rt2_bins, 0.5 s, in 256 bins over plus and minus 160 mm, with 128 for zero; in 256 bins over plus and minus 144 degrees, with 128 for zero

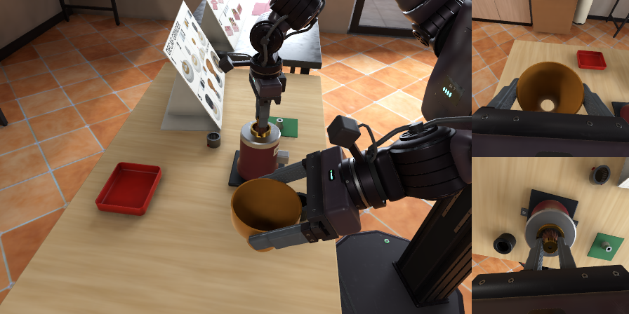R 525 -129 178, -1 -1 -100, 3 -100 1, 22. L 604 229 284, 79 -25 -56, -29 -96 0, 94. Base. Camera 693 513 641, -12 -74 -67, -99 15 2

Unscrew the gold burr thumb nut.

0 128 128 128 129 128 185 254 128 128 128 128 128 128 50 128 128 128
